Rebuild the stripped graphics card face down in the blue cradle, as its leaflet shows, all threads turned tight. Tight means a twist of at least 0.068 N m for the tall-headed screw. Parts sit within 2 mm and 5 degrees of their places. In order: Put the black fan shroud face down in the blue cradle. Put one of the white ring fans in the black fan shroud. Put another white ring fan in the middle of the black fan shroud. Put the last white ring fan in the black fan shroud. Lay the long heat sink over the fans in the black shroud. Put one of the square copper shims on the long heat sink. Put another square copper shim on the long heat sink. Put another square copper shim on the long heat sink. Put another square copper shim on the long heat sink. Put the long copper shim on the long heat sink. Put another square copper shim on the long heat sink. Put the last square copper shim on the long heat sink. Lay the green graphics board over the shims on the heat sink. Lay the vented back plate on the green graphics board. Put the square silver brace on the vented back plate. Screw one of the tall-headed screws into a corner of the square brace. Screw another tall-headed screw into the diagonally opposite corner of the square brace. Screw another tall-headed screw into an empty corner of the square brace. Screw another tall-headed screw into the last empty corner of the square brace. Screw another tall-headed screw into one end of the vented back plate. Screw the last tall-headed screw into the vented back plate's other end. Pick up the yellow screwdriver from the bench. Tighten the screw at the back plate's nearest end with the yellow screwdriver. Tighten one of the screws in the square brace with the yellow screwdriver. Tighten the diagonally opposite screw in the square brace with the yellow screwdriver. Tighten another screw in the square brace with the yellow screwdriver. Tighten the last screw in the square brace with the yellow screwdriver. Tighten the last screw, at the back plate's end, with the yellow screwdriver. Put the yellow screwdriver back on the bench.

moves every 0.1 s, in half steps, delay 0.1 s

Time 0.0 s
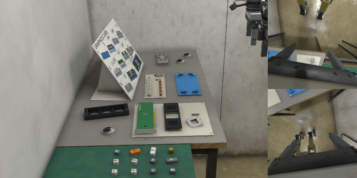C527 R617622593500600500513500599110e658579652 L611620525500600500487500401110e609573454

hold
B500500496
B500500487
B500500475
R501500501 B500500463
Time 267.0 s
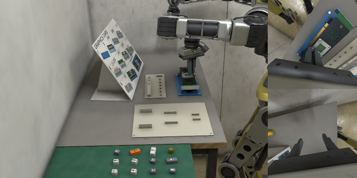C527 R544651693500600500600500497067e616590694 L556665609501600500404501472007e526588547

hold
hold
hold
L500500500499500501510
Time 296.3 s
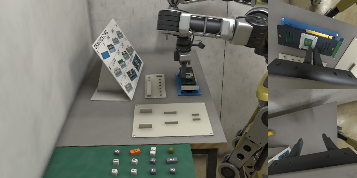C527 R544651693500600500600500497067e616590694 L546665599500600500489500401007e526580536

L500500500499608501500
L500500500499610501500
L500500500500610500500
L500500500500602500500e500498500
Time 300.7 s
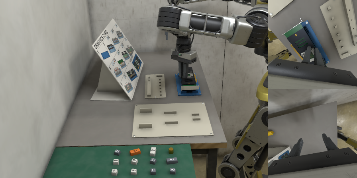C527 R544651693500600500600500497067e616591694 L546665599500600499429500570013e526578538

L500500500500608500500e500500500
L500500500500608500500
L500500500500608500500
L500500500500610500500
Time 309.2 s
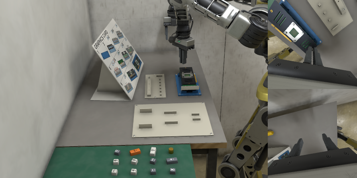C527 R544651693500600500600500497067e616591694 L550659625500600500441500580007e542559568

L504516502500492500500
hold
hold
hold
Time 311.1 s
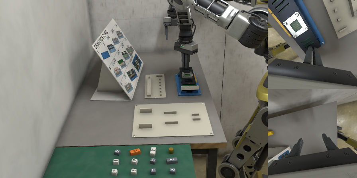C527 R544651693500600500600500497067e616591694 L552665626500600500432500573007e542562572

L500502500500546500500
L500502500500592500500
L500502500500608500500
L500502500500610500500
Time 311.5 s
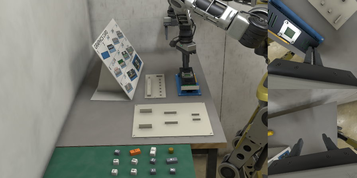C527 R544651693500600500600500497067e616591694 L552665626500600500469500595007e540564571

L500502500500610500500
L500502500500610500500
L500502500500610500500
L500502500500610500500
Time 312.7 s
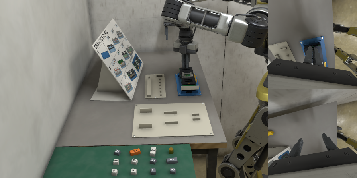C527 R544651693500600500600500497067e616591694 L552665626500600500583500444007e532577564

L500502500500610500500
L499502499500608500500
L500502500500608500500
L500502500500610500500e497508497
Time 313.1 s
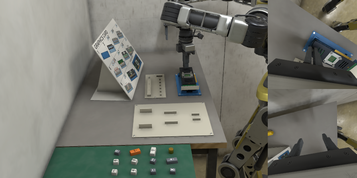C527 R544651693500600500600500497067e616591694 L552665626500600500515500401007e531580563

L500502500500610500500
L500502500500610500500
L500502500500610500500
L500502500500610500500
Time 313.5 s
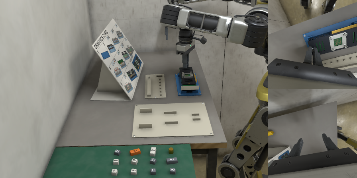C527 R544651693500600500600500497067e616591694 L552665626500600500446500416007e531582562

L500502500500608500500e499504499
L500502500500602500500
L500502500500564500500
L500502500500522500500
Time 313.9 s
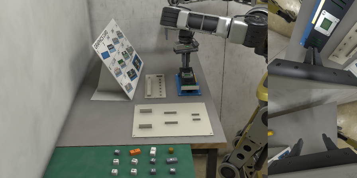C527 R544651693500600500600500497067e616590694 L552665626500600500402500481007e530584562

hold
hold
L499502501500500500510
L500502503500492500506
L500500503500454500500
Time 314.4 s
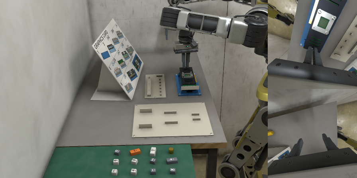C527 R544651693500600500600500497067e616590694 L552665626500600500400500491017e530584562

L500498500500412500500
L500500500500394500500e503488503
L500500500500390500500
L500500500500390500500
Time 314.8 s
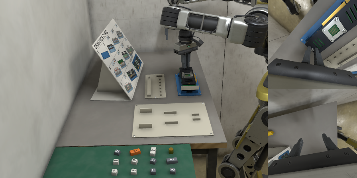C527 R544651693500600500600500497067e616590694 L552665626500600500419500441013e530583562

L500500500500390500500
L500500500500390500500e504488504
L500500500500392500500
L500500500500392500500
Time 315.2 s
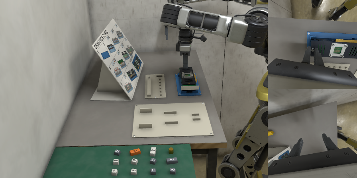C527 R544651693500600500600500497067e616590694 L552665626500600500479500402013e531581563

L500500500500390500500
L500500500500390500500e506484506
L500500500500390500500
L500500500500390500500
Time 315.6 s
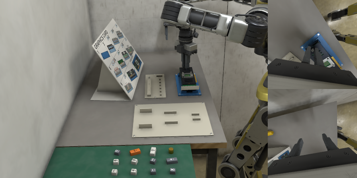C527 R544651693500600500600500497067e616590694 L551665626500600500566500424013e532578564

L500500500500392500500
L500500500500392500500
L500500500500390500500e510480507
L500500500500390500500
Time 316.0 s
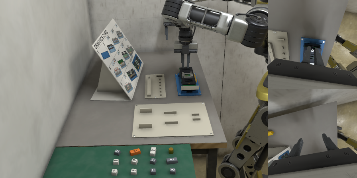C527 R544651693500600500600500497067e616590694 L552665626500600500600500497013e533576565

L500498500500390500500
L500500500500392500500
L500500500500392500500
L500500500500390500500e514478512
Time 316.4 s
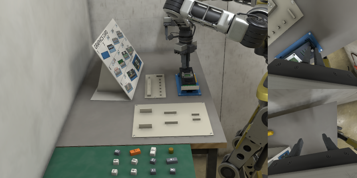C527 R544651693500600500600500497067e616591694 L551665626500600500577500564013e535572567

L500500500500390500500
L501500499500392500500
L500500500500392500500
L500500500500390500500
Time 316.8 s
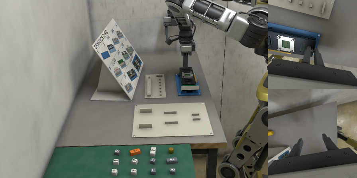C527 R544651693500600500600500497067e616591694 L551665626500600500495500600013e538567569

L500500500499398499500
L500500500499436499500
hold
hold
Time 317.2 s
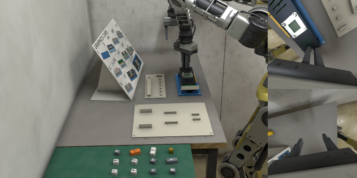C527 R544651693500600500600500497067e616591694 L552665626501600500433501574013e541564571

hold
L500500500500546500487
L500500500500592500500
L500500500500608500500
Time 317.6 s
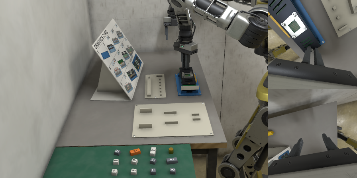C527 R544651693500600500600500497067e616591694 L552665626501600500443501582011e540565571

L500500500501608501500e488516490
L499500501501608501500
L499500501500610500500
L499500501500610500500
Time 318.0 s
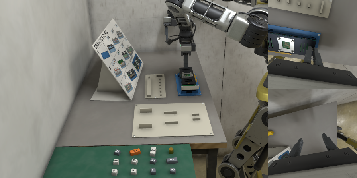C527 R544651693500600500600500497067e616591694 L552665626500600500520500598008e537569568

L499500501500608500500
L499500501500608500500
L499500501501610499500e492512491
L499500501501610499500
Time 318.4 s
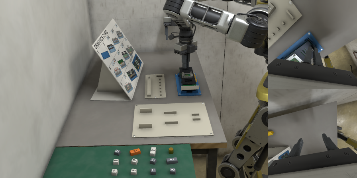C527 R544651693500600500600500497067e616591694 L552665626500600499586500552008e534574566

L500500500500608500500
L500500500500608500500
L500500500500610500500
L500500500501610499500
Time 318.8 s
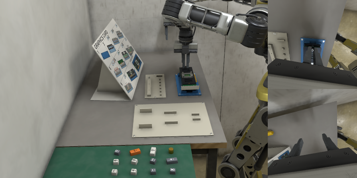C527 R544651693500600500600500497067e616591694 L552665626500600499598500482008e533577565

L500500500500610500500e496508496
L500500500500608500500
L500500500500608500500
L500500500500610500500
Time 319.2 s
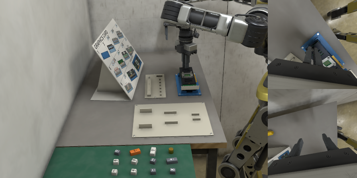C527 R544651693500600500600500497067e616590694 L551665626500600500545500411008e532579563

L500500500500610500500
L500500500500608500500e499506499
L500500500500608500500
L500498500500610500500
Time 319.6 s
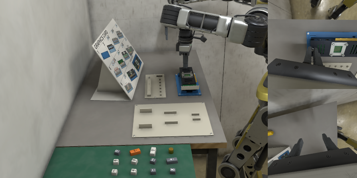C527 R544651693500600500600500497067e616591694 L551665626500600500475500403008e531582562

L500498500500610500500
L500500500500610500500
L500500500500602500500e500502500
L500498500500562500500
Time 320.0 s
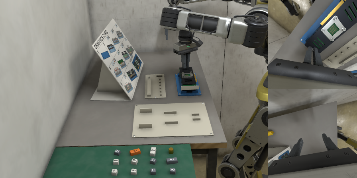C527 R544651693500600500600500497067e616591694 L552665626500600500407501462008e530584562

L500498500500522500500
hold
hold
hold
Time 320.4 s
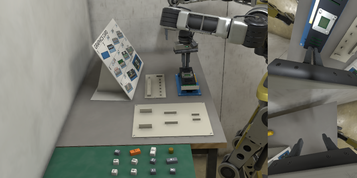C527 R544651693500600500600500497067e616591694 L552665626501600500401501490008e530584562

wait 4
L500496500500500500510
L500496500500500500505
hold
hold
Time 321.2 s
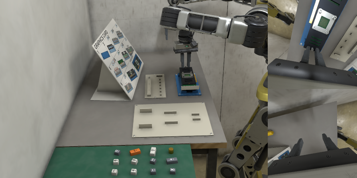C527 R544651693500600500600500497067e616591694 L552664626501600500401501490012e530584562

L501502499500476500500
L501502499500432500500
L500500500500402500500
L500500500500392500500
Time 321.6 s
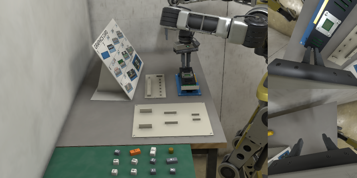C527 R544651693500600500600500497067e616591694 L552665626500600500406501467013e530584562

L500500500500390500500e503488503
L500500500500390500500
L500500500500392500500
L500500500500392500500
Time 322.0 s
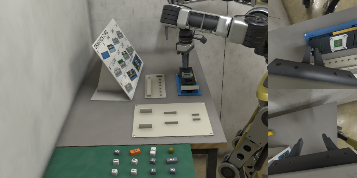C527 R544651693500600500600500497067e616590694 L552665626500600500460500408013e531582562

L500500500500390500500e504486504
L500500500500390500500
L500500500500392500500
L500500500500392500500e506488506
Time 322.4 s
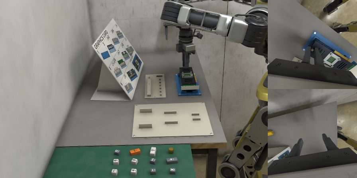C527 R544651693500600500600500497067e616590694 L552665626500600500540500408013e531579563

L500500500500390500500
L500500500501390499500
L500500500500392500500e507482504
L500500500500392500500
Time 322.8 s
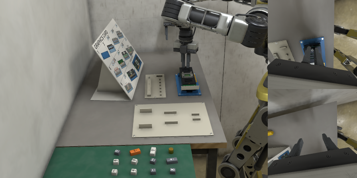C527 R544651693500600500600500497067e616591694 L552665626500600500594500467013e532577564

L501500501500390500500
L499500499500390500500
L500500500500392500500
L500500500500392500500e512478510
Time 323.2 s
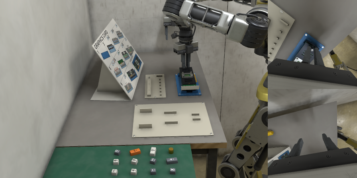C527 R544651693500600500600500497067e616591694 L552665626500600500588500547013e534574566

L500500500500390500500
L500498500500390500500
L501500499500392500500
L500500500500392500500
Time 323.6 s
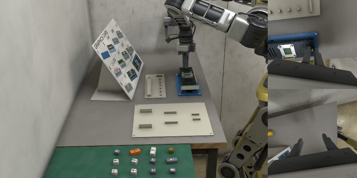C527 R544651693500600500600500497067e616591694 L551665626500600500535500594013e537569568

L500500500499390499500
L500500500500390500500
L500500500500416500500
L500500500500460500500
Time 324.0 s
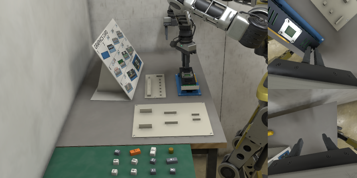C527 R544651693500600500600500497067e616591694 L552665626500600500446500584013e540565570

L500500500
hold
hold
L500500500500546500487
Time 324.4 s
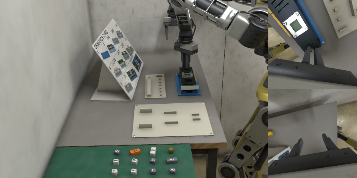C527 R544651693500600500600500497067e616591694 L552665626500600500432500573013e541564571

L500500500500592500500
L500500500500608500500
L500500500500608500500e486518491
L500500500500608500500
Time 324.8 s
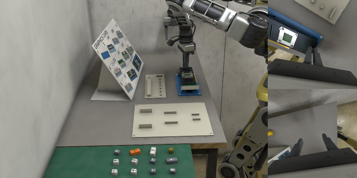C527 R544651693500600500600500497067e616591694 L552665626500600500490500599007e538567569

L500500500500610500500
L500500500500610500500
L500500500500608500500
L500500500500608500500
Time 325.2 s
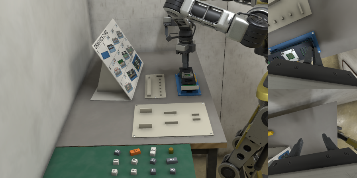C527 R544651693500600500600500497067e616590694 L552665626500600500566500575007e535572567

L500500500500610500500
L500500500500610500500e494512494
L500500500500608500500
L500500500500608500500
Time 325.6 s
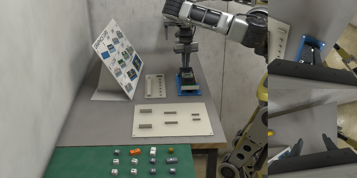C527 R544651693500600500600500497067e616591694 L552665626500600500600500503007e533575565

L500500500500610500500
L500500500500610500500e496508496
L500500500500610500500
L500500500500608500500
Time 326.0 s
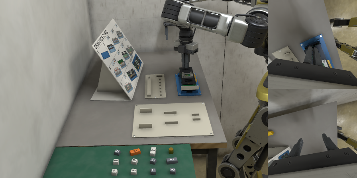C527 R544650693500600500600500497067e616591694 L552665626500600500570500428007e532578564

L500500500500608500500
L500500500500610500500
L500500500500610500500
L500500500500608500500e499504499
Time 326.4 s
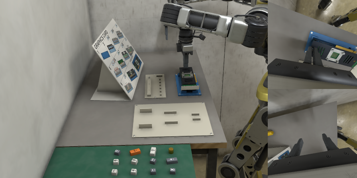C527 R544651693500600500600500497067e616591694 L552665626500600500495500400007e531581563

L500500500500608500500
L500500500500610500500
L500500500500610500500
L500500500500608500500
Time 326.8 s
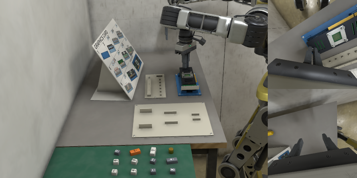C527 R544651693500600500600500497067e616590694 L552665626500600500423500436007e530583562

L500500500500602500500
L500500500500564500500
L500500500500522500500
hold
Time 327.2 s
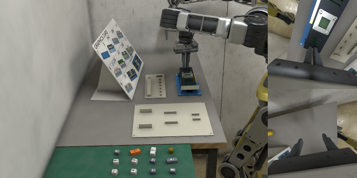C527 R544651693500600500600500497067e616590694 L552665626500600500401500489007e530585561

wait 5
L500500500500500500510
L500500500500500500506
hold
hold
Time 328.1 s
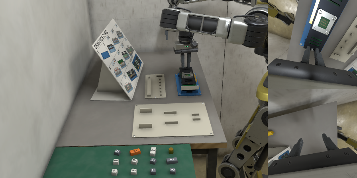C527 R544651693500600500600500497067e616590694 L552665626500600500401500489012e530585561

L500500500500476500500e501494501
L500500500500432500500
L500500500500402500500
L500500500500392500500e503488503
